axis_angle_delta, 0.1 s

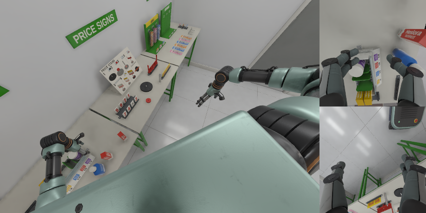R 359 -509 288, 0 0 -100, 0 100 0, 126, tips 0 -75 146, 12 74 147, -12 74 147. L 440 380 151, 0 0 -100, -87 -50 0, 64, tips 0 41 145, 12 -40 147, -12 -40 146. Base. Camera 117 -31 910, 46 -21 -86, -42 -91 0

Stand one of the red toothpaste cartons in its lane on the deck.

right position: -0.5 -0.2 0.2; rotation: 0.44 -0.89 -0.11 0.3
left position: -0.1 -0.1 0.1; rotation: 0.80 -0.57 0.19 0.1; gripper: 6.5; thumb: 0.0 0.0 0.0; index: 0.0 0.0 0.0; middle: 0.0 0.0 0.0
base: -3.6 -1.2 -4.1
